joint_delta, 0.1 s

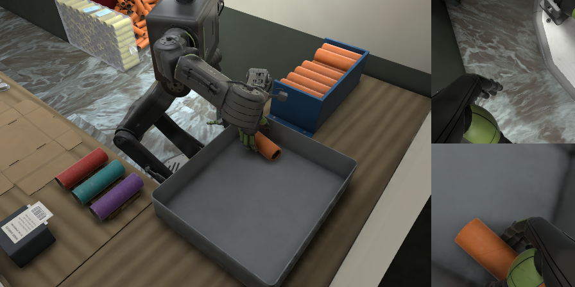R joints 94 42 -117 133 74 -89 -145, 329 -193 851, 34 23 -91, -40 -84 -36, 69, tips 15 6 125, 21 90 125, 4 90 125, -13 90 122, -28 91 108. L joints -7 15 -25 26 11 -24 14, 37 344 354, -68 15 -72, -74 -9 67, 96, tips 15 12 123, 21 -106 124, 4 -106 125, -13 -107 122, -28 -104 102. Torso joints 402. Base. Camera 374 -1051 1685, -17 68 -71, 97 23 -1

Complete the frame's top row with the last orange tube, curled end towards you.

R482486494483484509505483t500509500i500487500m500488500r500489500l500489501 Lt500500500 B500500500
